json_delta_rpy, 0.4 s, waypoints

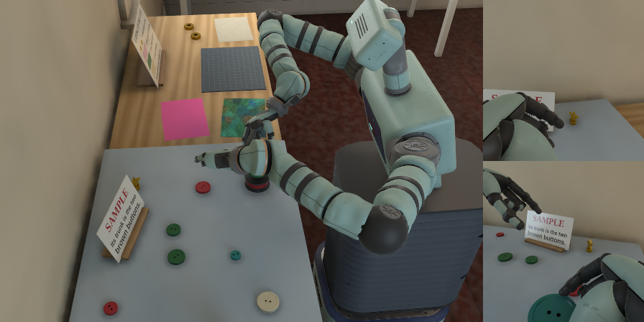R 476 52 125, 5 69 -72, 100 -8 0, 31, tips 13 9 105, 13 66 105, 5 38 53. L 593 141 182, 8 -74 -67, -99 -11 0, 47, tips 13 2 105, 12 -80 105, 5 -36 62. Base. Camera 579 1052 994, -4 -74 -67, -100 7 -1

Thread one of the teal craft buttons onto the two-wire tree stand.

{"right": {"position": {"x": 0.5, "y": 0.3, "z": -4.0}, "grip": 0.19, "thumb": {"thumb_x": 0.0, "thumb_y": 15.0, "thumb_z": -2.0}, "index": {"index_x": 1.3, "index_y": -14.2, "index_z": -2.0}, "middle": {"middle_x": 0.0, "middle_y": -0.5, "middle_z": 0.7}}, "left": {"position": {"x": 0.1, "y": 0.0, "z": -0.1}, "thumb": {"thumb_x": 0.0, "thumb_y": -0.4, "thumb_z": 0.0}, "index": {"index_x": 0.0, "index_y": 0.1, "index_z": 0.0}, "middle": {"middle_x": 0.0, "middle_y": 0.0, "middle_z": 0.1}}, "base": {"forward": 0.0, "left": -0.1, "turn_left": 0.0}}
